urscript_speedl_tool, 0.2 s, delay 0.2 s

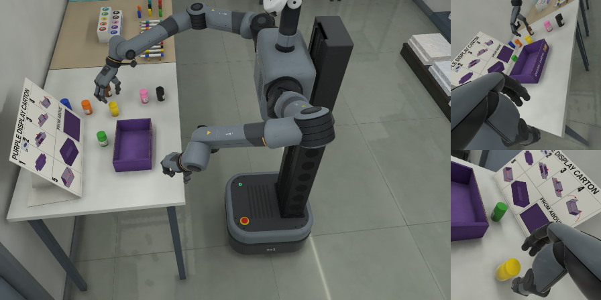R -474 1082 1228, 0 100 1, -69 0 -73, 52, tips 16 12 123, 27 81 125, 6 81 124, -13 40 67. L -142 1037 773, -2 100 0, 77 2 -63, 52, tips 16 -12 124, 27 -81 125, 6 -81 124, -13 -40 66. Base. Camera 1989, 1 76 65, 100 -2 0

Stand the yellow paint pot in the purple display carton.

speedl(in_tool([0.000, 0.000, 0.000, 0.00, 0.00, 0.00]), a=5) # right
rq_move(116) # right
set_thumb([0.000, 0.000, 0.000]) # right
set_index([0.000, 0.000, 0.000]) # right
set_middle([0.000, 0.000, 0.000]) # right
set_ring([0.000, 0.000, 0.000]) # right
speedl(in_tool([0.000, 0.000, 0.000, 0.00, 0.00, 0.00]), a=5) # left
rq_move(117) # left
set_thumb([0.000, 0.000, 0.000]) # left
set_index([0.000, 0.000, 0.000]) # left
set_middle([0.000, 0.000, 0.000]) # left
set_ring([0.000, 0.000, 0.000]) # left
set_base([0.000, 0.000, 0.00])
